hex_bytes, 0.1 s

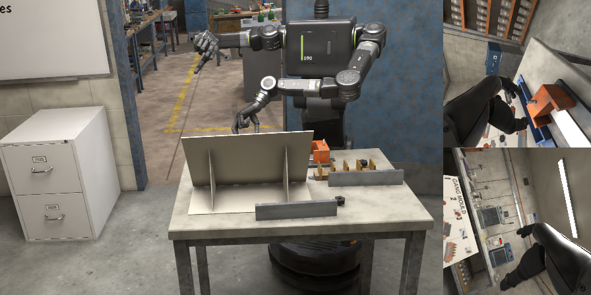R -92 334 1544, -40 49 -78, 50 -60 -63, 96, tips 15 -12 123, 24 105 124, 6 106 125, -10 40 66, -22 39 60. L 58 640 1559, 0 82 -58, 100 -1 -1, 50, tips 15 -14 124, 24 -80 126, 7 -80 126, -10 -40 66, -22 -39 59. Base. Camera 765, -3 40 92, 100 7 0

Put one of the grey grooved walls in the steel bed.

8937318238D69489270008008008008008008008008008008008008008008008008008008008008008007AF800800800800800800800800800800800800800800800800800800
